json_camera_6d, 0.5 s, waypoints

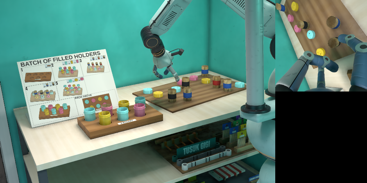R 158 -87 1594, 42 56 71, -46 81 -37, 72, tips 0 28 102, 45 26 147, -45 26 147. Base. Camera 602, -5 -94 -33
{"arm": {"position": [0.158, -0.087, 1.594], "rotation": [0.785, 0.173, -0.594, -0.457, 0.809, -0.368], "gripper": 0.072, "thumb": [0.000, 0.028, 0.102], "index": [0.045, 0.026, 0.147], "middle": [-0.045, 0.026, 0.147]}, "base": [0.000, 0.000, 0.000]}

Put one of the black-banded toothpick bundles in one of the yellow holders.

{"arm": {"position": [0.170, -0.093, 1.611], "rotation": [0.783, 0.172, -0.598, -0.614, 0.366, -0.699], "gripper": 0.072, "thumb": [0.000, 0.028, 0.103], "index": [0.045, 0.026, 0.148], "middle": [-0.045, 0.026, 0.147]}, "base": [0.000, 0.000, 0.000]}
